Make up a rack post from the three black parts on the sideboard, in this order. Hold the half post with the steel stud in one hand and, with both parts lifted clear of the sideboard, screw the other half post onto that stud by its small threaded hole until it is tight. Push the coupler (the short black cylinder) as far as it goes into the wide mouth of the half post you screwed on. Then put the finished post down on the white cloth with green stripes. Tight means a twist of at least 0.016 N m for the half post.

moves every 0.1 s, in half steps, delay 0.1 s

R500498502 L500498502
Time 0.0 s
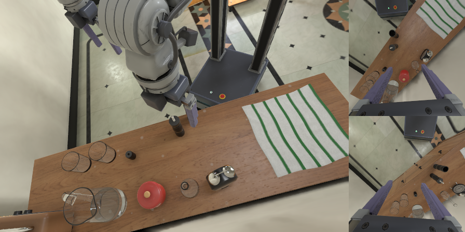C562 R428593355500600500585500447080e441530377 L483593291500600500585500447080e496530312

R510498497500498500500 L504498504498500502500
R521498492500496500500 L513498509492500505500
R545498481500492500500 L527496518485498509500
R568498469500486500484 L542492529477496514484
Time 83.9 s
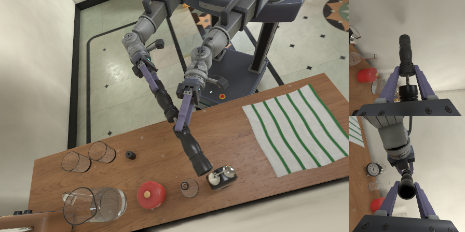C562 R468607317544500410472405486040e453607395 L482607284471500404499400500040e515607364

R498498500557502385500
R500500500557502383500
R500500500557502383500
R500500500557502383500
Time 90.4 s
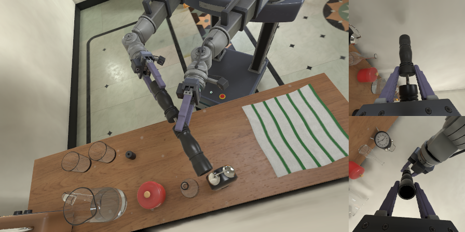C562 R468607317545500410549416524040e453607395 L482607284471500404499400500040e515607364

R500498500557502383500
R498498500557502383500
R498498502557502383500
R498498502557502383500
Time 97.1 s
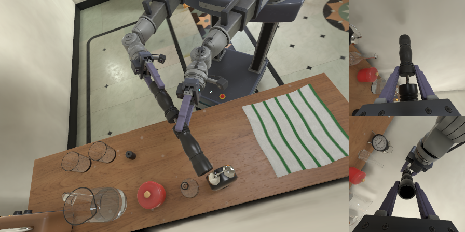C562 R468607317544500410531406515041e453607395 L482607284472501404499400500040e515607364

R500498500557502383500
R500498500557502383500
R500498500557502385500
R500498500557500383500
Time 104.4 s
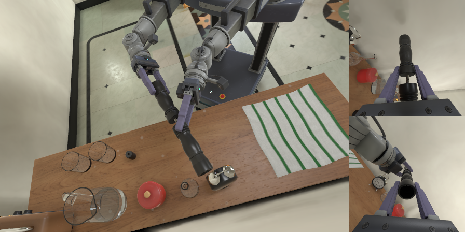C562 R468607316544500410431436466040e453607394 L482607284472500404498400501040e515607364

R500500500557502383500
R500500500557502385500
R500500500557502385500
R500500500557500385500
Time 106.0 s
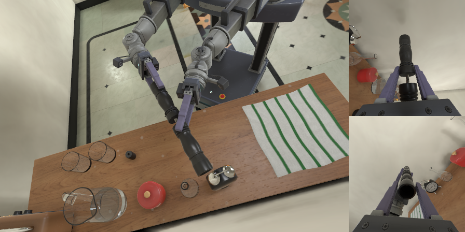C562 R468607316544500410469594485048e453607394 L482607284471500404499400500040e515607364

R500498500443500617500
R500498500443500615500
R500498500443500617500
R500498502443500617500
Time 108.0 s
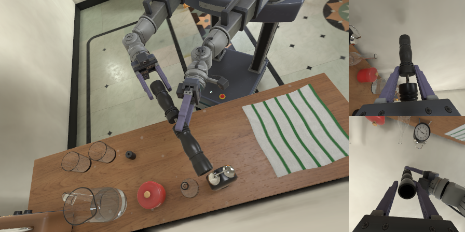C562 R468607316544500410588521543048e453607394 L482607284471500404499400500040e515607364

R500498500445500615500
R502498502443500617500
R500498502446500610460
R500498502465500571460
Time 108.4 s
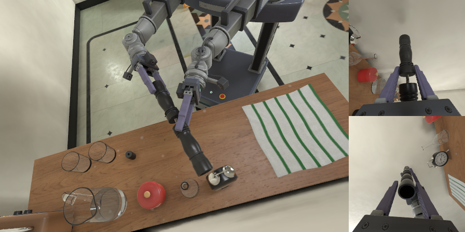C562 R468607316544500410540589520048e453607394 L482607284471500404499400500040e515607364

R500498500484500529460
hold
R500498502500500500460
R500498502500500500490
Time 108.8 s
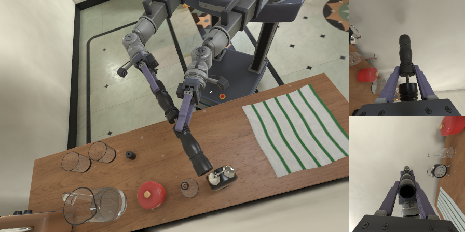C562 R468607316544500410520598510041e453607394 L482607284471500404499400500040e515607364

R500498502500500500490
R500498500500500500490
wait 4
R502498502521500454500
R502498502543500410500
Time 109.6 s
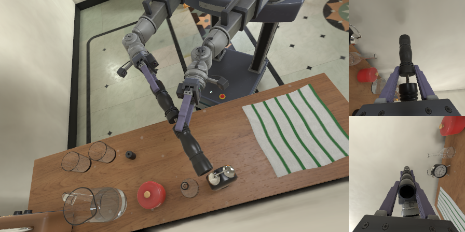C562 R468607316544500410520598510040e453607394 L482607284471500404499400500040e515607364

R500498502555500385500
R500498500557500383500
R500496500555500383500
R500496500557502383500
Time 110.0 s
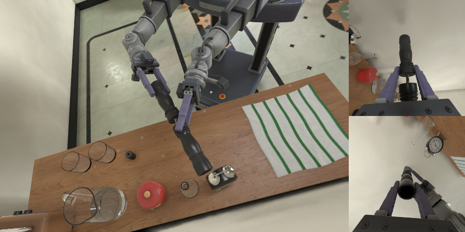C562 R468607316544500410580545540040e453607394 L482607284471500404499400500040e515607364

R500496500555502383500
R500496500555502383500
R500496500555502383500
R500496500555502383500
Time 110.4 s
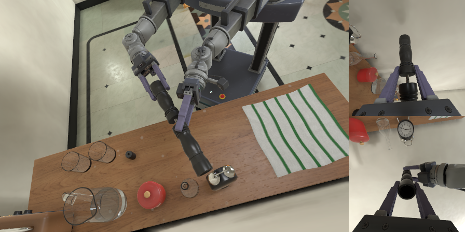C562 R468607316544500410582459540040e453607394 L482607284471500404499400500040e515607364

R498496500557502383500
R498498500555502383500
R498498500557502383500
R500498500557502383500
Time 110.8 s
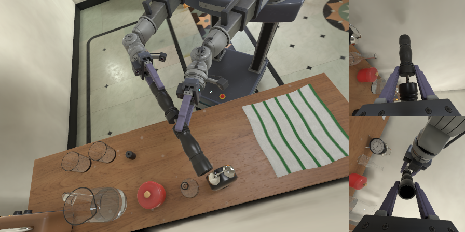C562 R468607316544500410532406515040e453607394 L482607284471500404499400500040e515607364

R500498500557502383500
R500498502557502383500
R500498502557502383500
R500498500557502385500
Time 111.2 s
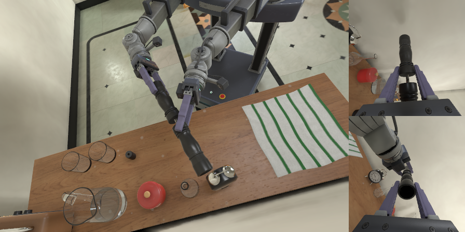C562 R468607316544500410445421473040e453607394 L482607284471500404499400500040e515607364

R500498500555500385500
R498500500557500383500
R500500500557502383500
R500500502557502383500
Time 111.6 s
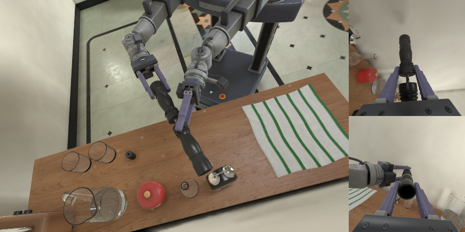C562 R468607316545500410411498455040e453607394 L482607284471500404499400501040e515607364

R500500500557502383500
R500500500557502383500
R500500500557502383500
R500500500554502390510
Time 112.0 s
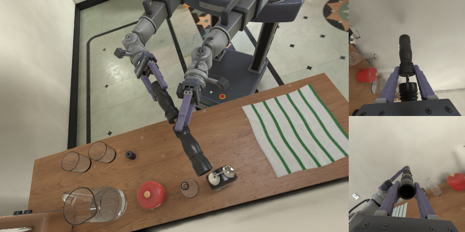C562 R468607316544500410443577472040e453607394 L482607284471500404499400500040e515607364

R500498500535502429508
hold
R500498502504502494500
hold
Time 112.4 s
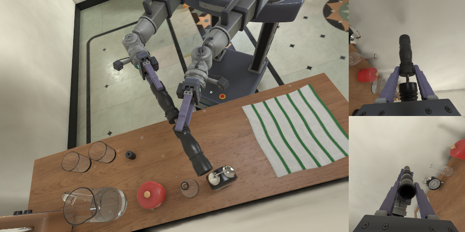C562 R468607316544500410480598490043e453607394 L482607284471500404499400500040e515607364

hold
R500498500497500508500
R500498500477500546500
R500498502457500588500
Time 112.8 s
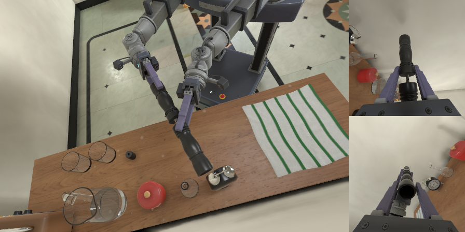C562 R468607316544500410476596489048e453607394 L482607284471500404499400500040e515607364

R502498502446500610500
R502498502445500615500
R500498500443500617500
R500498500443498617500
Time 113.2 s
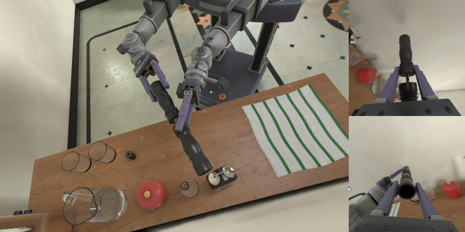C562 R468607316543500410420545461048e453607394 L482607284471500404499400500040e515607364

R500498500443498617500
R500498502443500617500
R500498502443500615500
R502498502443500617500
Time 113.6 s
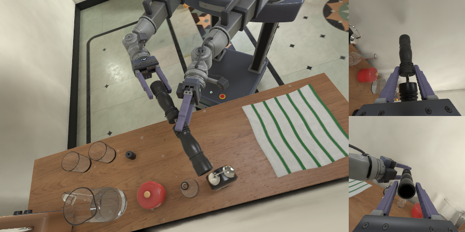C562 R468607316544500410418459460048e453607394 L482607284471500404499400500040e515607364

R500498500443500617500
R500498500443500617500
R500498502443500617500
R502498502443500619500
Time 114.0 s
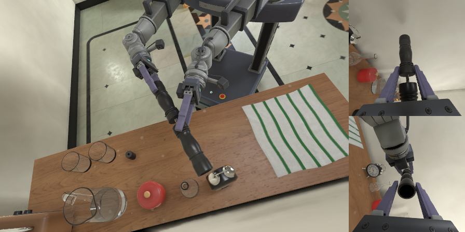C562 R468607316544500410478403489048e453607394 L482607284471500404499400500040e515607364

R500498502443500619500
R500498500443500617500
R500498500443500617500
R502498502443500617500
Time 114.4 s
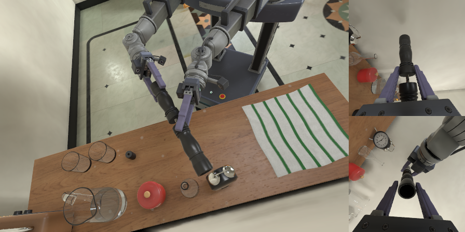C562 R468607316544500410546414522048e453607394 L482607284471500404499400500040e515607364

R502498502443500617500
R500498502443500617500
R500498500443500617500
R500500500443500617500
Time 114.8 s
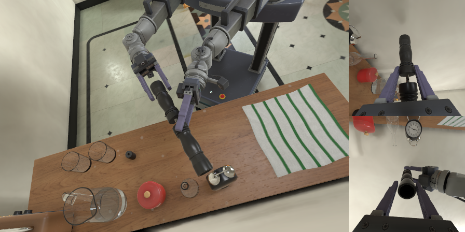C562 R468607316544500410590498544048e453607394 L482607284471500404499400500040e515607364

R500500500443500619500
R500498502443500617500
R500498502443500615500
R500498502446500608460
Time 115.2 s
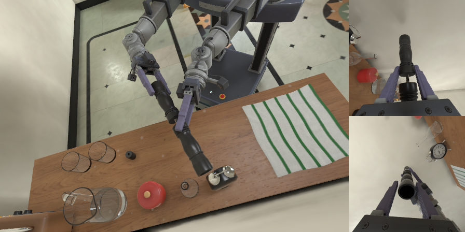C562 R468607316544500410557577528048e453607394 L482607284471500404499400500040e515607364

R500498500465500571460
R500498500484500531460
hold
hold
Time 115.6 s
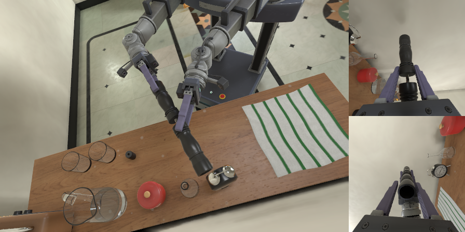C562 R468607316544500410519598510046e453607394 L482607284471500404499400500040e515607364

R502498502500500500460
R502498502500500500490
R502498502500500500490
R500498502500500498490
